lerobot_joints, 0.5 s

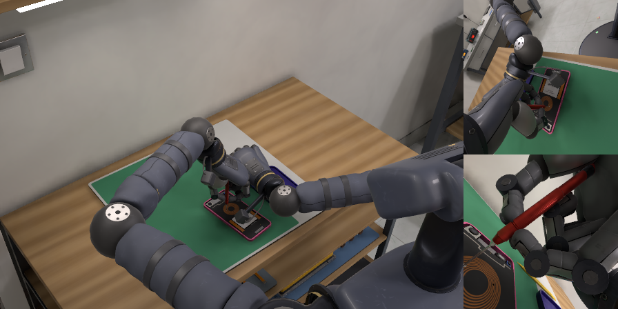R joints 67 15 -91 88 -21 -66 81, 681 36 835, 77 -5 -64, 62 31 72, 0, tips 35 65 102, 21 42 64, 5 40 64, -10 38 59, -22 38 55. L joints 94 34 -96 83 113 -68 -62, 558 108 845, 13 16 -98, 24 95 19, 0, tips 18 -36 107, 19 -57 108, 6 -45 63, -11 -43 56, -22 -42 51. Torso joints 561. Base. Camera -283 470 1796, 69 -31 -66, -39 -92 2
{"right_j1.pos": 67.5, "right_j2.pos": 15.0, "right_j3.pos": -91.2, "right_j4.pos": 87.7, "right_j5.pos": -20.5, "right_j6.pos": -65.7, "right_j7.pos": 81.2, "right_grip.pos": 0, "right_thumb_x.pos": 34.8, "right_thumb_y.pos": 65.1, "right_thumb_z.pos": 101.9, "right_index_x.pos": 20.7, "right_index_y.pos": 41.7, "right_index_z.pos": 63.9, "right_middle_x.pos": 5.4, "right_middle_y.pos": 40.0, "right_middle_z.pos": 64.2, "right_ring_x.pos": -9.9, "right_ring_y.pos": 38.0, "right_ring_z.pos": 59.0, "right_little_x.pos": -22.1, "right_little_y.pos": 37.8, "right_little_z.pos": 54.8, "left_j1.pos": 93.6, "left_j2.pos": 33.9, "left_j3.pos": -96.2, "left_j4.pos": 83.5, "left_j5.pos": 113.3, "left_j6.pos": -68.4, "left_j7.pos": -61.6, "left_grip.pos": 0, "left_thumb_x.pos": 17.6, "left_thumb_y.pos": -36.4, "left_thumb_z.pos": 106.6, "left_index_x.pos": 18.7, "left_index_y.pos": -57.1, "left_index_z.pos": 108.1, "left_middle_x.pos": 6.1, "left_middle_y.pos": -45.2, "left_middle_z.pos": 62.8, "left_ring_x.pos": -10.5, "left_ring_y.pos": -43.0, "left_ring_z.pos": 55.8, "left_little_x.pos": -21.8, "left_little_y.pos": -41.7, "left_little_z.pos": 51.0, "t1.pos": 560.6, "forward.pos": 0.0, "left.pos": 0.0, "turn_left.pos": 0.0}

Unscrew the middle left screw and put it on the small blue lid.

{"right_j1.pos": 67.5, "right_j2.pos": 14.9, "right_j3.pos": -91.2, "right_j4.pos": 87.7, "right_j5.pos": -20.5, "right_j6.pos": -65.6, "right_j7.pos": 81.2, "right_grip.pos": 0, "right_thumb_x.pos": 34.3, "right_thumb_y.pos": 65.5, "right_thumb_z.pos": 101.7, "right_index_x.pos": 20.6, "right_index_y.pos": 41.7, "right_index_z.pos": 64.5, "right_middle_x.pos": 5.4, "right_middle_y.pos": 39.7, "right_middle_z.pos": 64.3, "right_ring_x.pos": -9.9, "right_ring_y.pos": 38.0, "right_ring_z.pos": 58.9, "right_little_x.pos": -21.8, "right_little_y.pos": 37.4, "right_little_z.pos": 55.0, "left_j1.pos": 93.8, "left_j2.pos": 34.5, "left_j3.pos": -96.6, "left_j4.pos": 84.8, "left_j5.pos": 111.9, "left_j6.pos": -66.6, "left_j7.pos": -57.6, "left_grip.pos": 0, "left_thumb_x.pos": 18.9, "left_thumb_y.pos": -43.7, "left_thumb_z.pos": 102.6, "left_index_x.pos": 19.7, "left_index_y.pos": -51.6, "left_index_z.pos": 105.2, "left_middle_x.pos": 6.2, "left_middle_y.pos": -45.1, "left_middle_z.pos": 62.8, "left_ring_x.pos": -10.8, "left_ring_y.pos": -43.2, "left_ring_z.pos": 55.4, "left_little_x.pos": -21.3, "left_little_y.pos": -41.7, "left_little_z.pos": 51.0, "t1.pos": 560.5, "forward.pos": 0.0, "left.pos": 0.0, "turn_left.pos": 0.0}
